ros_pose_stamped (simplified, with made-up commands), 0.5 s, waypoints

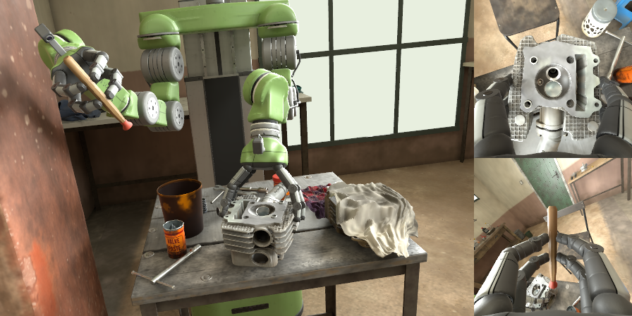R 734 -256 354, 87 42 -26, 25 -83 -50, 7, tips 18 -12 146, 18 11 146, -18 11 145, -18 -12 145. L 690 4 79, 41 -16 -90, -35 -94 1, 126, tips 19 77 144, 18 -66 147, -18 -72 145, -18 77 142. Base. Camera 1329 -97 398, -95 9 -29, 12 99 -9
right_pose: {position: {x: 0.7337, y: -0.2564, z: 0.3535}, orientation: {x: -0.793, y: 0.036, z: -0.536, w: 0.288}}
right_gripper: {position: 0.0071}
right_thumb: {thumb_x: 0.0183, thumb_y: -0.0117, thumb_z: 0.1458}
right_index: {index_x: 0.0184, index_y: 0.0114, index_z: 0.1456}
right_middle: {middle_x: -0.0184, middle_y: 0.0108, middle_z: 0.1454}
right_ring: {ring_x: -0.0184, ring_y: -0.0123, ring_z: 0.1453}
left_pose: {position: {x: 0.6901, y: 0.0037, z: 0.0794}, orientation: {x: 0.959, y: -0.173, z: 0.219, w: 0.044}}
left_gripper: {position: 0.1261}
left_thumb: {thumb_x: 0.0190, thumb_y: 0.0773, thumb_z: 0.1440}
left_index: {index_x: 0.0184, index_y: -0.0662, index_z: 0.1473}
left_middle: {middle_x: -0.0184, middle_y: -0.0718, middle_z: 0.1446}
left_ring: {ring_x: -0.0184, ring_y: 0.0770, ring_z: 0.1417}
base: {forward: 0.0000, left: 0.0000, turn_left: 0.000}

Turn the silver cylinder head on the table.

right_pose: {position: {x: 0.7342, y: -0.2561, z: 0.3540}, orientation: {x: -0.792, y: 0.034, z: -0.538, w: 0.286}}
right_gripper: {position: 0.0000}
right_thumb: {thumb_x: 0.0181, thumb_y: 0.0125, thumb_z: 0.1326}
right_index: {index_x: 0.0184, index_y: -0.0245, index_z: 0.1226}
right_middle: {middle_x: -0.0184, middle_y: -0.0230, middle_z: 0.1239}
right_ring: {ring_x: -0.0174, ring_y: 0.0249, ring_z: 0.1205}
left_pose: {position: {x: 0.6918, y: 0.0015, z: 0.0774}, orientation: {x: 0.927, y: -0.298, z: 0.216, w: 0.070}}
left_gripper: {position: 0.1124}
left_thumb: {thumb_x: 0.0187, thumb_y: 0.0480, thumb_z: 0.1503}
left_index: {index_x: 0.0184, index_y: -0.0153, index_z: 0.1473}
left_middle: {middle_x: -0.0184, middle_y: -0.0344, middle_z: 0.1513}
left_ring: {ring_x: -0.0184, ring_y: 0.0420, ring_z: 0.1507}
base: {forward: 0.0000, left: -0.0004, turn_left: 0.000}
